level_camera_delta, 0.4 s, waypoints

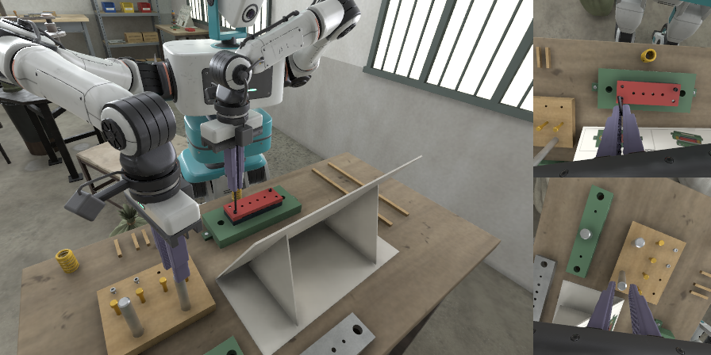R -137 391 285, 0 100 0, -73 0 69, 25. L -60 386 515, 0 100 0, 70 0 71, 4. Base. Camera 539, 2 58 82, 100 -4 0

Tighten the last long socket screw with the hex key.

R500500499500500499500 L500504500500429500496 B500500500
